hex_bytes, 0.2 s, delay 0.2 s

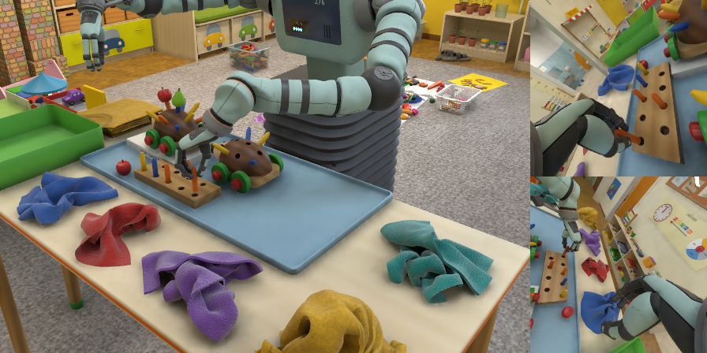R -384 343 1187, 1 100 0, -2 0 -100, 32, tips 13 17 105, 20 61 105, 5 62 106. L -155 527 996, -1 100 0, 100 1 7, 6, tips 13 -30 104, 20 -49 105, 5 -48 105. Base. Camera 609, 0 47 88, 100 1 0

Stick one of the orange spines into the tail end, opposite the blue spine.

8008008008008008009B58008008008008008008008008007C49DE6E09BD858811FFF7F38068118008008008017F2804800800800
